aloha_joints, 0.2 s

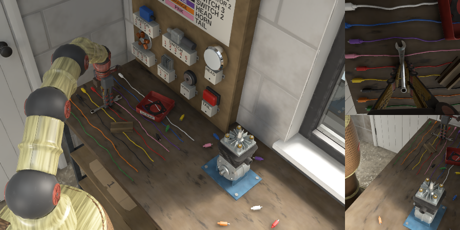R joints -15 64 21 45 1 49 -135, 779 205 20, 0 1 -100, -52 -86 -1, 13. Torso joints 334. Base. Camera -340 -479 1306, 65 21 -73, 32 -95 2
[-0.262, 1.121, 0.363, 0.793, 0.015, 0.858, -2.348, 0.10, 0.334, 0.000, 0.000, 0.000]

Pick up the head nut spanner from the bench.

[-0.245, 1.024, 0.392, 0.868, 0.014, 0.847, -2.355, 0.00, 0.334, 0.000, 0.000, 0.000]
